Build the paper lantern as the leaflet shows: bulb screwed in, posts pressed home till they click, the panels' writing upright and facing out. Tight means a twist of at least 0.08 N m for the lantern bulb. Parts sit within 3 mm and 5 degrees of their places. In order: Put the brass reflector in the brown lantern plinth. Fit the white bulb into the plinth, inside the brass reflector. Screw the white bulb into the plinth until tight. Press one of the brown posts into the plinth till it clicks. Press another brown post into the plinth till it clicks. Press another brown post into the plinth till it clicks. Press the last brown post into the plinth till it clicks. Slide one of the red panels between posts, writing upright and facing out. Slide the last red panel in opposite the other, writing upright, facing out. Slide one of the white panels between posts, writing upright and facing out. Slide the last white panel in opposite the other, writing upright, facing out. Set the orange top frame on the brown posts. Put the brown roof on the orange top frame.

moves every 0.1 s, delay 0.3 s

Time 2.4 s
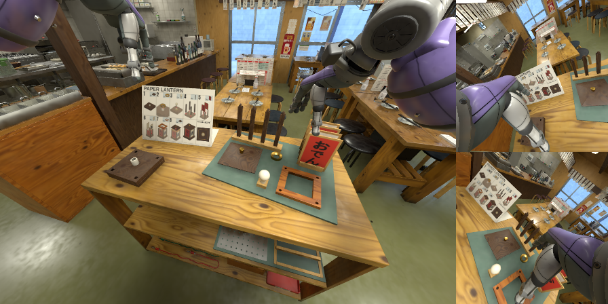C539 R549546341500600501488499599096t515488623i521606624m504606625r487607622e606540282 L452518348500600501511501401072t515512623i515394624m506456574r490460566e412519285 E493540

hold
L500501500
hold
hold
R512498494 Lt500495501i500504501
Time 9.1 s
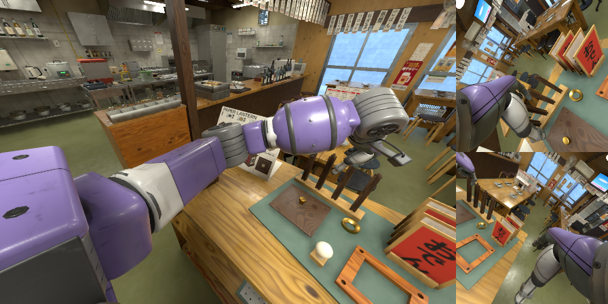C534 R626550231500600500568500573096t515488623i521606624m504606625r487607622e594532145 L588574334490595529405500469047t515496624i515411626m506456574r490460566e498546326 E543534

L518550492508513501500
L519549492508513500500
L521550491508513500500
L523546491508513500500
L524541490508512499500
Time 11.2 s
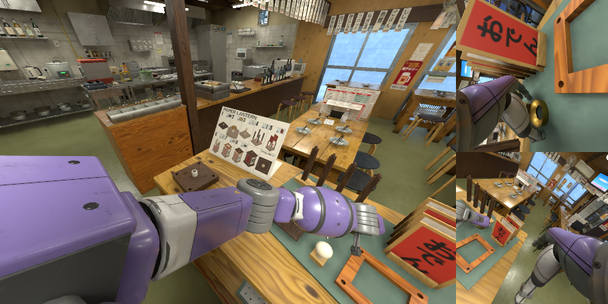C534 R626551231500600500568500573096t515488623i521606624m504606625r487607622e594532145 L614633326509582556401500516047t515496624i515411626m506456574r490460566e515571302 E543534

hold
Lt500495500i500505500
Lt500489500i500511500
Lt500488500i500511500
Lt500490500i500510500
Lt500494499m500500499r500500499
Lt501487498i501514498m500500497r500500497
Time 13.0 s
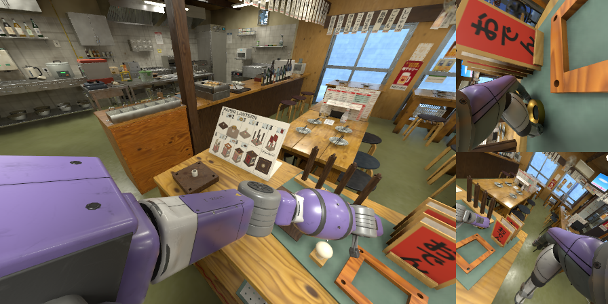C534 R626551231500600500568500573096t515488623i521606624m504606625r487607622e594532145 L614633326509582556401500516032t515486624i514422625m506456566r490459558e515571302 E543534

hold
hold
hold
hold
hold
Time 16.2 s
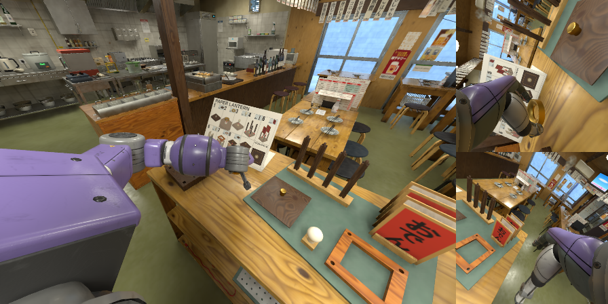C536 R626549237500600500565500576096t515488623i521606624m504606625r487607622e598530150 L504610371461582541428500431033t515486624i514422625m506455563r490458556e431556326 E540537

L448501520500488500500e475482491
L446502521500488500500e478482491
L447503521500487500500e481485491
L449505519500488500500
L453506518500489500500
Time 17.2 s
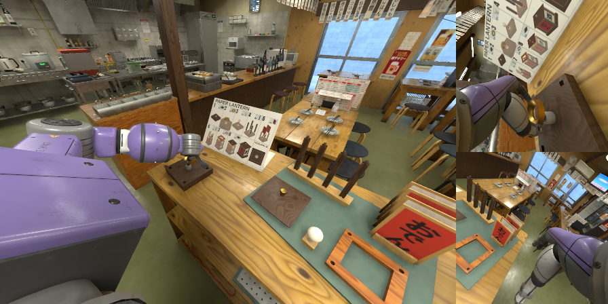C536 R626549237500600500565500576096t515488623i521606624m504606625r487607622e598530150 L455614389447582522461500408032t513486624i514422625m506455563r490457555e413544318 E540537

hold
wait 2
L500501500t502477496
L499503499501500501500
L499505499
L499506499501500501500
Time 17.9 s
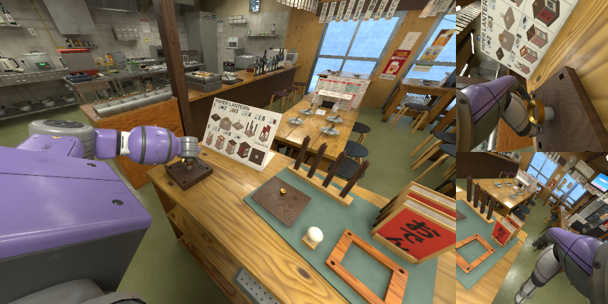C536 R625549237500600500565500576096t515488623i521606624m504606625r487607622e598530150 L453617390447582521463500407032t514486624i514422625m506455563r490457555e413545318 E540537

L500505500
L500505500
L500505500
L500506500
L500506500
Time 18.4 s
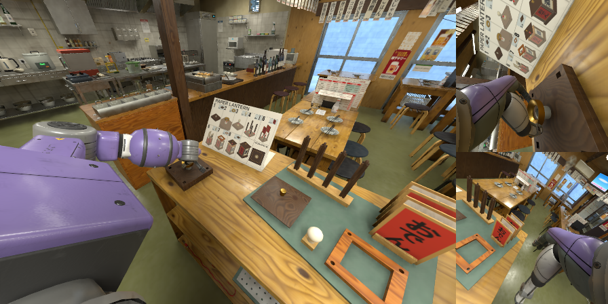C536 R625549237500600500565500576096t515488623i521606624m504606625r487607622e598530150 L452620390446581522463501407033t514486624i514422625m506455563r490457555e413546318 E540537

L500505500
L500505500
L500505500
L500505500
L500505500t503476496i503522496
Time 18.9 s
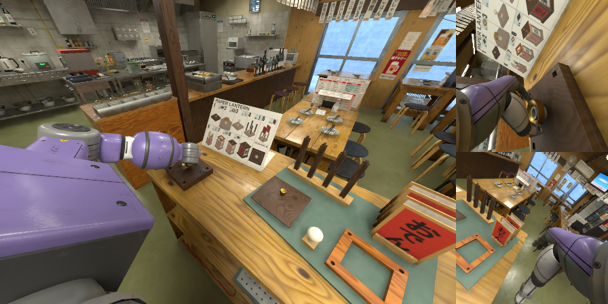C536 R625549237500600500565500576096t515488623i521606624m504606625r487607622e598530150 L452623390446581522463501407033t514486624i514422625m506455563r490457555e414547318 E540537

L500505500
L501505500
L501505500
L500505500
L500504500
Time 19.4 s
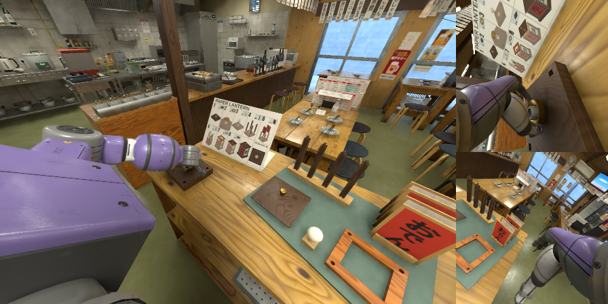C536 R625549237500600500565500576096t515488623i521606624m504606625r487607622e598530150 L452625390446581522463501407032t515486624i515422625m506455563r490457555e415549318 E540537

L500500500
hold
hold
hold
hold
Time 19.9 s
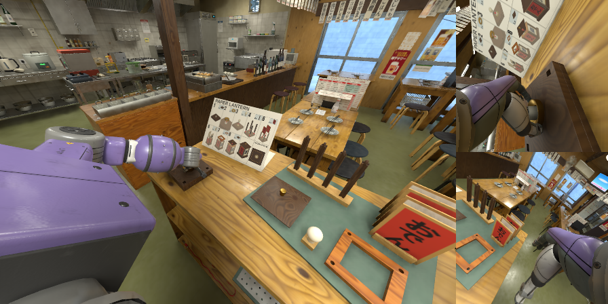C536 R625549237500600500565500576096t515488623i521606624m504606625r487607622e598530150 L452626390446581522463501407032t514486624i515422625m506455563r490457555e415549319 E540537

hold
Lt502485498i501515498
Lt500496500i500503500
Lt500501500i500499500
Lt500501500i500499500
Lt500502500i500498500
Lt500502500i500498500
Lt500506500i500494500m500501503r500501503
Lt501506500i500494500m500500506r500502506
Lt501504500m500500506r500502507
Lt501501500m500500506r500501506
Lm500501505r500501504
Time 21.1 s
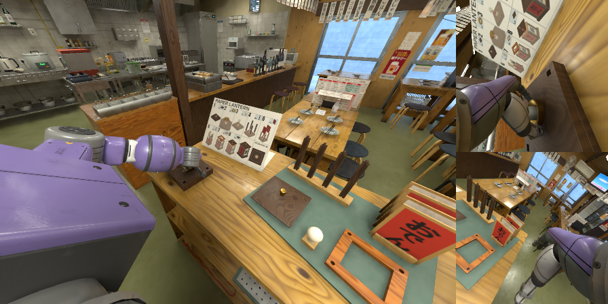C536 R625549237500600500565500576096t515488623i521606624m504606625r487607622e598530150 L452626390446581522463501407039t514490625i515417626m506456564r490457556e415549319 E540537

Lm500501504r500500503
Lr500500502
Lm500500501
Lt501499500
L499497500t501497500i500503500
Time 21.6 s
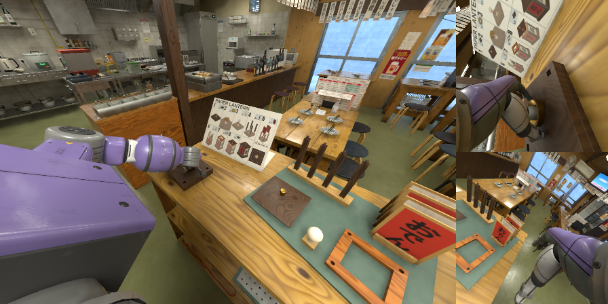C536 R625549237500600500565500576096t515488623i521606624m504606625r487607622e598530150 L452626390446581522463501407045t514494625i515413626m506457574r490460566e415549319 E540537

L499488500t500496500i500504500
L502480499t500501500i501500500
L508480495498498499500t500494500i500506500m500500499r500500499
L514484490497496498500t500498500i500501500m500500501r500501500
L526486483495494497500t500494500i500506500m500500499r500500499
L535488476494493496500t500501500i500498500m500500501r500500501
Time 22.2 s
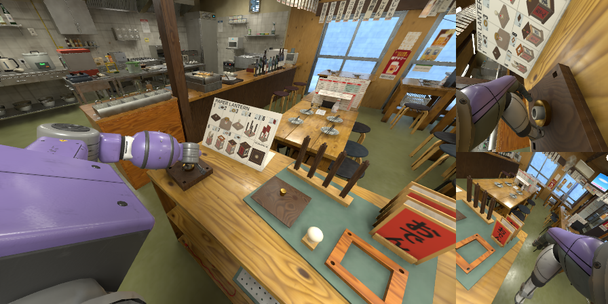C536 R626549237500600500565500576096t515488623i521606624m504606625r487607622e598530150 L453620389446582521464500407040t515491625i515416626m506457574r490460566e414547318 E540537

L540491472493492495500
L542492471493491495500
L543493471493491495500
L543494471493491495500e528512512
L542495470493491495500e530511511
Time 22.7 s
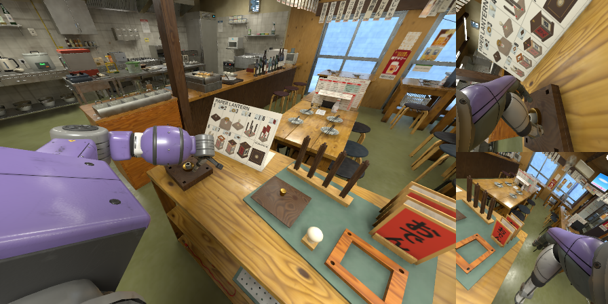C536 R625549237500600500565500576096t515488623i521606624m504606625r487607622e598530150 L469615377450587507475493403037t515489625i515417626m506457574r490460566e418549321 E540537

L544495470494490494500e532513510
L543496470494490494500
L543498469494490494500
L543496470494490494500
L543497470494490494500
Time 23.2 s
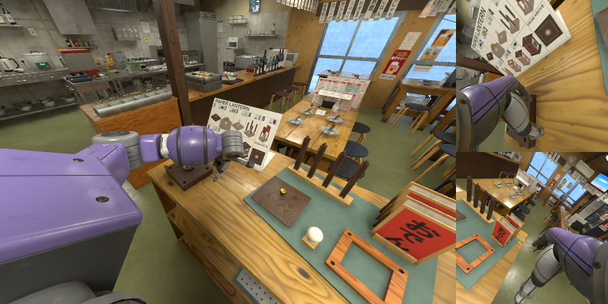C536 R626549237500600500565500576096t515488623i521606624m504606625r487607622e598530150 L491612361460591489490484402038t515490625i515417626m506457575r490460567e433556326 E540537

L543497470494490493500e535505504
L542498470495490493500e534494506
L542498470495490493500e534488507
L542499469495490493500e534487506
L543498469496490493500e534486505
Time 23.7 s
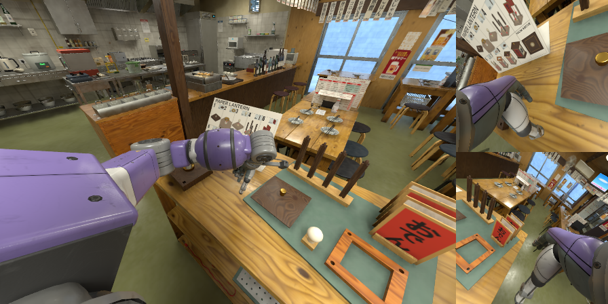C536 R625549237500600500565500576096t515488623i521606624m504606625r487607622e598531150 L514610344474593474505474404038t515490625i515417626m506457575r490460567e451563328 E540537

L541498470496490493500e534485503
L541499470496489492500e534484501
L542499470496489492500e534490497
L542499470496489492500e533500492
L542499469496489493500e533507489
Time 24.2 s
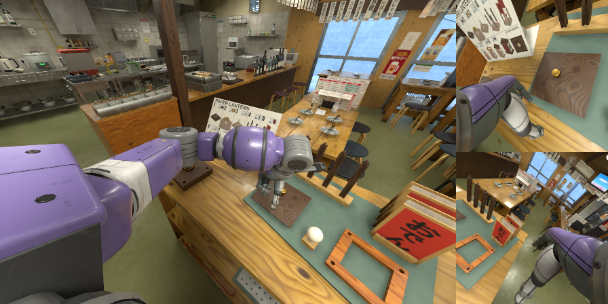C536 R625549237500600500565500576096t515488623i521606624m504606625r487607622e598530150 L539609326493592462520464409038t515490625i515417626m506457575r490460567e473554331 E540537

L541499469497489492500e532509487
L537500472498490493500e529508487
L531500477498491494500
L522501483498494496500
L511500491499497497500
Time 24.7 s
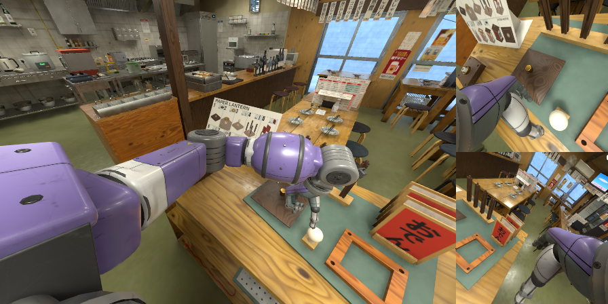C536 R625549237500600500565500576096t515488623i521606624m504606625r487607622e598531150 L559609311511590458531456416038t515490625i515417626m506457575r490460567e487555327 E540537

L503500498500499499500
hold
hold
hold
L500508501
L499516501
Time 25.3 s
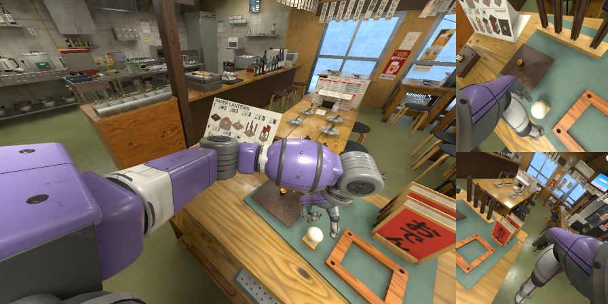C536 R625549237500600500565500576096t515488623i521606624m504606625r487607622e598530150 L567609305519588457536453419038t515490625i515417626m506457575r490460567e494557323 E540537

L499520501
L500520501
L500518500
L500515499
L500508500
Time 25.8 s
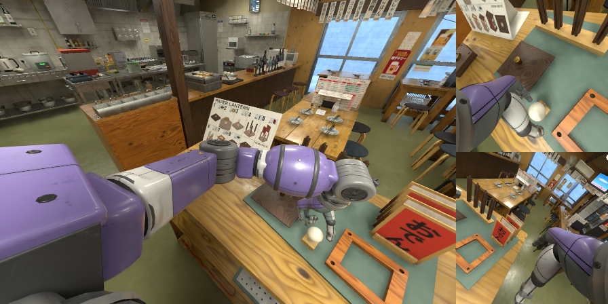C536 R625549237500600500565500576096t515488623i521606624m504606625r487607622e598530150 L567615306519588457536453419038t515490625i515417626m506457575r490460567e494560322 E540537

hold
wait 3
Lt500495500i500505500
Lt500489500i500511500
Lt500489500i500511500
Lt500490500i500506500
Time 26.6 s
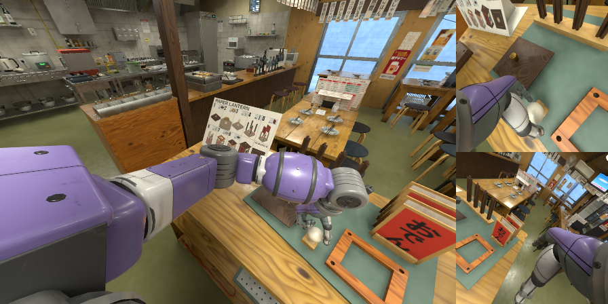C536 R625549237500600500565500576096t515488623i521606624m504606625r487607622e598530150 L567620306519588457535453419038t515490625i515417626m506457575r490460567e493563321 E540537

Lt500502500i500503500
Lt501497499i501507499m500500499r500500499
Lt501491498i501513497m500500497r500500497
Lt501486497i501514497
Lt501486497m500500497r500500497
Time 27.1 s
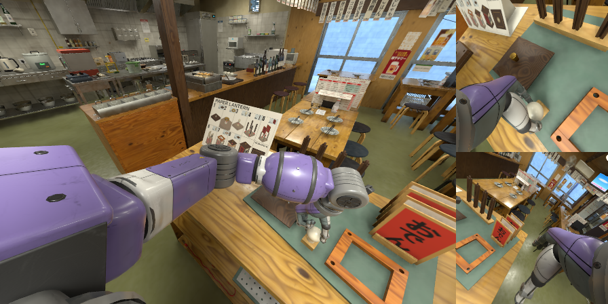C536 R625549237500600500565500576096t515488623i521606624m504606625r487607622e598530150 L567620306519588457535453419024t515480625i515426626m506457575r490460567e493563321 E540537

Lt501484497i502515497m500500497r500500497
Lt501485497m500500497r500500497
Lm500500497r500500497
hold
L500495500m500500497r500499497
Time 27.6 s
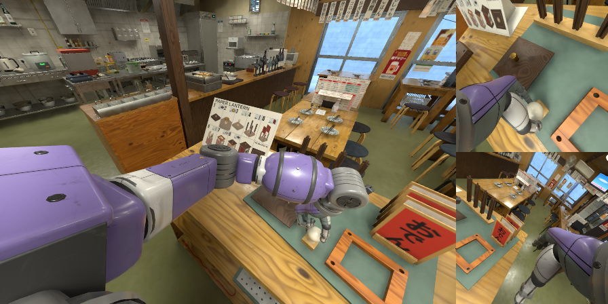C536 R625549237500600500565500576096t515488623i521606624m504606625r487607622e598530150 L567620306519588457536453419022t515480624i515428626m506457570r490460562e493563321 E540537

L500484500
L499478501m500500497r500499498e499488505
L496478503500498500500e496488507
L488482508500494500500m500499498r500499499e488491509
L477487515499491500500
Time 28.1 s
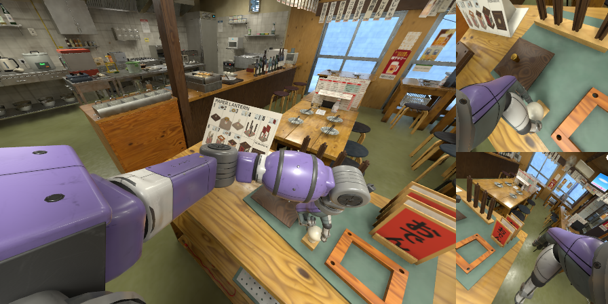C536 R625549237500600500565500576096t515488623i521606624m504606625r487607622e598530150 L567617306519588457536453419022t515480624i515429626m506457566r490459558e493562321 E540537

L468489522500488500500
L460491527500485500500
L457491529500484500500
L456492530499483500500e455494511
L456494530500483501500e456492508
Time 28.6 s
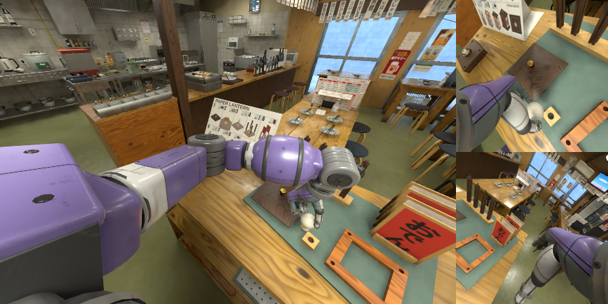C536 R625549237500600500565500576096t515488623i521606624m504606625r487607622e598530150 L557608313525588461547453425023t515480624i515429626m506456563r490458556e481558328 E540537

L456494530500484501500e457492505
L456495530500484500500e456493502
L456496529500484500500e458492500
L456496529500484501500
L456496529499484501500
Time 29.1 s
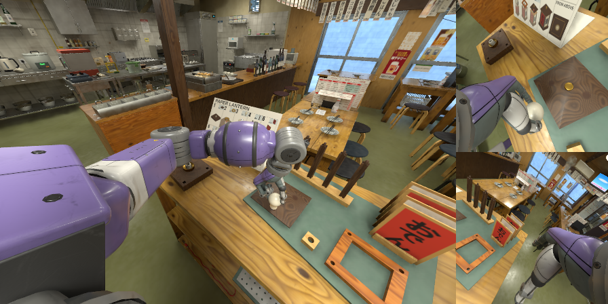C536 R626549237500600500565500576096t515488623i521606624m504606625r487607622e598530150 L536605328535588469566453441023t515480624i515429626m506456563r490458556e462555332 E540537

L457496530500483500500
L456497530500483500500
L456497529500484500500
L456497529500484501500
L456497530500483501500
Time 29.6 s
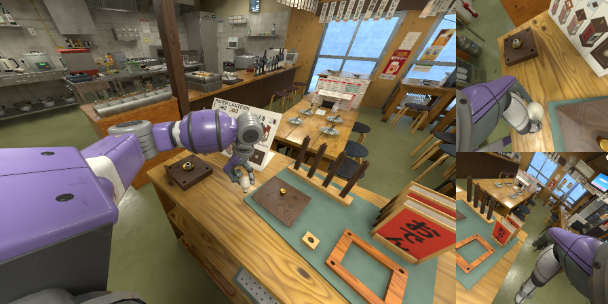C536 R625549237500600500565500576096t515488623i521606624m504606625r487607622e598530150 L513603344543588481580453464023t515480624i515429626m506456563r490458556e440551330 E540537

L457498530500483500500
L457499529500484500500
L457499530501484500500
L456499530501483501500e485489493
L456500530500483501500
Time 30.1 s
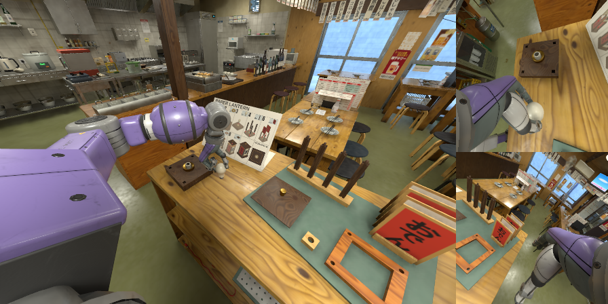C536 R625549237500600500565500576096t515488623i521606624m504606625r487607622e598530150 L490601361547588494588453490023t515480624i515429626m506456563r490458556e425546325 E540537

L456500530500483500500
L458501529500484500500
L459503528501484500500
L464505524501486500500
L474508518501490501500
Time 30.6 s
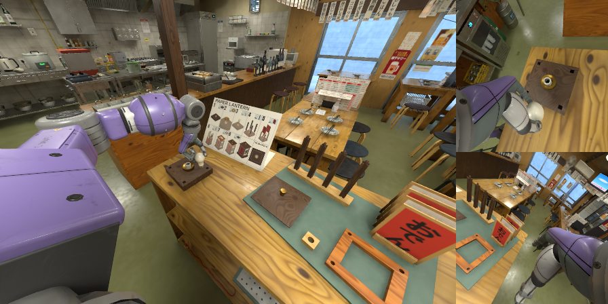C536 R625549237500600500565500576096t515488623i521606624m504606625r487607622e598530150 L467601377546588508587453516023t515480624i515429626m506456563r490458556e418541322 E540537

L485511511500493501500
L494511505
L498506501
hold
hold
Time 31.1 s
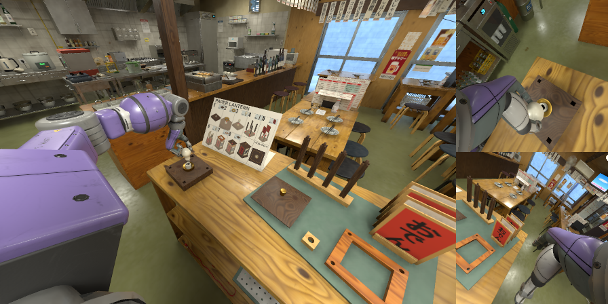C536 R625549237500600500565500576096t515488623i521606624m504606625r487607622e598530150 L451605389543588518581453535023t515480624i515429626m506456563r490458556e419543322 E540537

L500500500
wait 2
L500501500
L499503501500499499500
L499504501
L500505500
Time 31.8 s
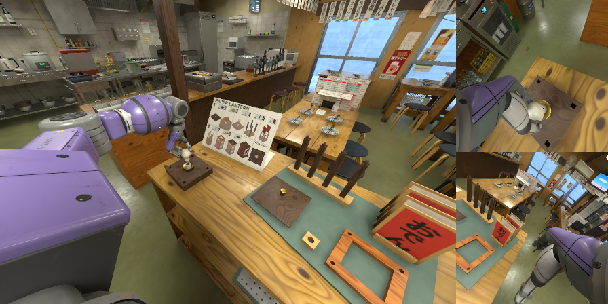C536 R625549237500600500565500576096t515488623i521606624m504606625r487607622e598530150 L451606389543588519581453535023t515480624i515429626m506456563r490458556e419543322 E540537

L500505500
L500506500
L500506500
L500506500
L500505500
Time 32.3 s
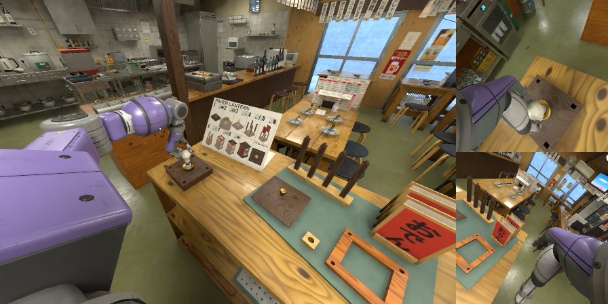C536 R625549237500600500565500576096t515488623i521606624m504606625r487607622e598530150 L450608389543588519580453536023t515480624i515429626m506456563r490458556e419543322 E540537

L500506500
hold
L500499500
hold
hold
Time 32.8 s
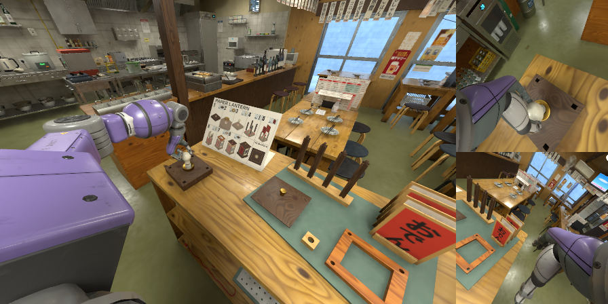C536 R625549237500600500565500576096t515488623i521606624m504606625r487607622e598530150 L450611389543588519581453536023t515481624i515430625m506456563r490458556e419544322 E540537

hold
hold
hold
L500500503500523499500
L499500505500546499500
L500500507500557500500
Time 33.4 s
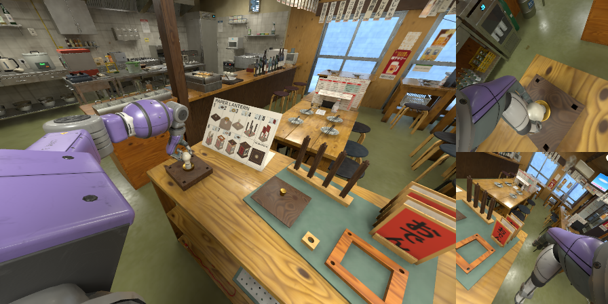C536 R625549237500600500565500576096t515488623i521606624m504606625r487607622e598530150 L450610389543588519581453536023t515481624i515429625m506456563r490458556e419544322 E540537

L501500507501556500500
L503500506501558499500
L504500506501558499500
L505500505500558500500
L505500504500557500500e506500504
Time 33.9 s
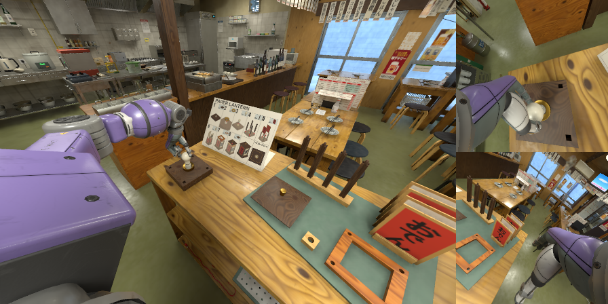C536 R625549237500600500565500576096t515488623i521606624m504606625r487607622e598530150 L450610390543588481581453465023t514480624i515429625m506456563r490458556e419544322 E540537

L506500502500557499500e506499504
L506500501500557499500
L506500500500556500500
L506500499500557500500
L506500497500557500500
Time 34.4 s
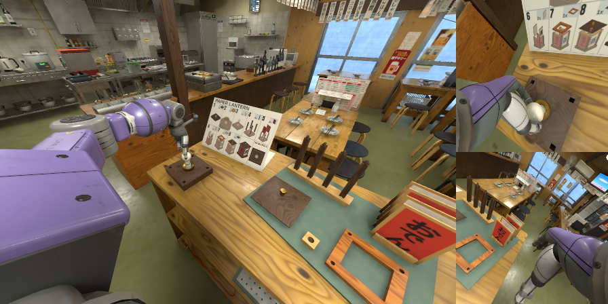C536 R625549237500600500565500576096t515488623i521606624m504606625r487607622e598530150 L451610391506588453512453413023t514481624i515429625m506456563r490458556e421544323 E540537

L506500496500557500500
L505500495500558500500
L504500495500558500500
L503500494500558501500e505500503
L501500493499558501500e504498502
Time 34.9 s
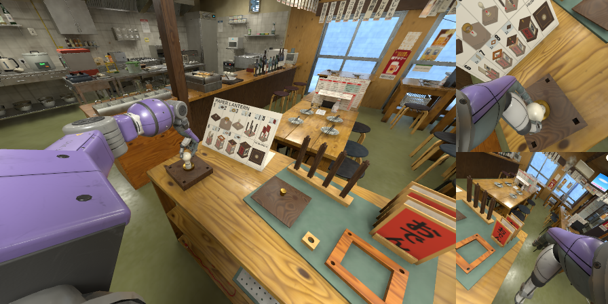C536 R625549237500600500565500576096t515488623i521606624m504606625r487607622e598530150 L452611390463588471431453444023t515481624i515430625m506456563r490458556e425546325 E540537

L500500493499557501500e502498501
L499500494499556501500e500499500
L498500494500556500500
L496500495500558500500
L495500496500558501500
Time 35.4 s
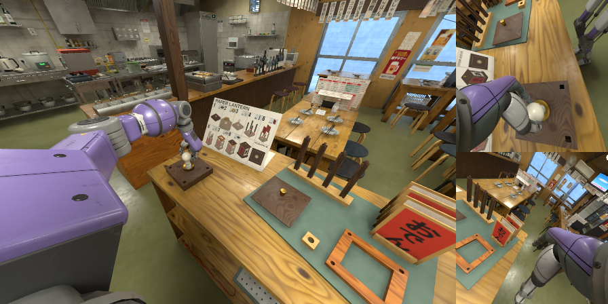C536 R626549237500600500565500576096t515488623i521606624m504606625r487607622e598530150 L453611389456588517417453530023t515481624i515430625m506456563r490458556e427547326 E540537

L495500497500557501500
L494500498500557501500
L494500499500553501500t500485497m500499499r500499499
L496500500500534501500
L499500500500513500500
